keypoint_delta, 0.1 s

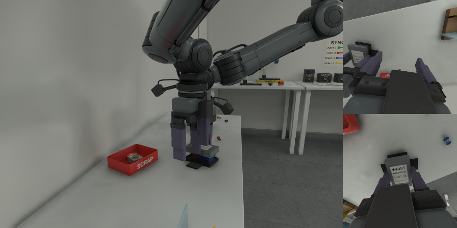R 88 268 647, 0 100 0, 60 0 80, 57. L 44 206 493, 0 100 0, -60 -1 -80, 94. Base. Camera 318, -1 25 97, 100 2 0

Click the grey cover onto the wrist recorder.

R499510499506501509495501493 L500500500500500500500500500
